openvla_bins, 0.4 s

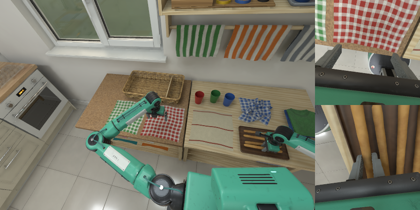R 686 277 940, 11 58 81, 24 -80 55, 20. L -1 90 995, 11 58 80, 97 12 -22, 110. Base. Camera 1038, -11 -58 -80

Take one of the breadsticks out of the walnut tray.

78 89 135 128 128 128 41 128 128 128 128 128 128 255 128 128 128
